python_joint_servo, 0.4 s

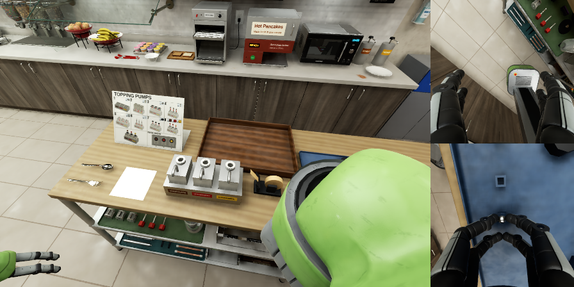R joints 98 32 8 54 142 116 89, 10 -727 25, 0 0 -100, 71 -70 0, 11, tips 19 -13 147, 18 13 147, -18 7 144, -18 -7 144. L joints 17 -18 84 50 67 -156 139, 469 317 190, 0 0 -100, 0 -100 0, 126, tips 18 74 147, 18 -74 147, -18 -74 147, -18 74 147. Torso joints 831. Base. Head -35 45. Camera 98 -49 801, 58 -41 -71, -57 -82 0
right.servo_j([1.704, 0.564, 0.145, 0.935, 2.472, 2.017, 1.546])
right.gripper.move(0.011)
right.move_thumb(0.019, -0.013, 0.147)
right.move_index(0.018, 0.013, 0.147)
right.move_middle(-0.018, 0.007, 0.144)
right.move_ring(-0.018, -0.007, 0.144)
left.servo_j([0.301, -0.318, 1.463, 0.875, 1.163, -2.718, 2.433])
left.gripper.move(0.126)
left.move_thumb(0.018, 0.074, 0.147)
left.move_index(0.018, -0.074, 0.147)
left.move_middle(-0.018, -0.074, 0.147)
left.move_ring(-0.018, 0.074, 0.147)
torso.move(0.831)
base.move(0.000, 0.000, 0.000)
head.move(-0.611, 0.785)

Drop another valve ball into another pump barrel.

right.servo_j([1.704, 0.550, 0.178, 0.957, 2.439, 2.077, 1.513])
right.gripper.move(0.000)
right.move_thumb(0.019, 0.001, 0.140)
right.move_index(0.018, -0.008, 0.136)
right.move_middle(-0.018, -0.005, 0.137)
right.move_ring(-0.018, 0.005, 0.137)
